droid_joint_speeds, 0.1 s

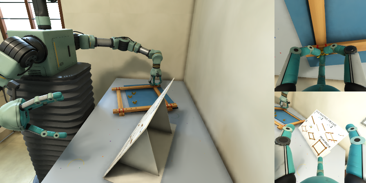R joints -36 27 64 132 -82 71 -155, 295 -397 243, 86 50 -7, 50 -86 -4, 142, tips 0 -82 147, 71 41 147, -71 41 147. L joints 87 38 -110 51 -102 85 -154, 612 395 36, 0 1 -100, -78 -63 0, 12, tips 0 17 131, 6 -4 130, -17 -3 132. Torso joints 382. Base. Camera 583 -795 500, -9 91 -41, 99 11 1

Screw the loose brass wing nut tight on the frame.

[0.00, 0.00, 0.00, 0.00, 0.00, 0.00, 0.00, 0.00, 0.000, 0.000, 0.000, 0.000, 0.000, 0.000, 0.000, 0.000, 0.000, 0.03, 0.01, -0.02, 0.03, 0.00, 0.00, -0.24, 1.00, 0.000, 0.000, 0.000, 0.000, 0.000, 0.000, 0.000, 0.000, 0.000, 0.000, 0.000, 0.000, 0.00]
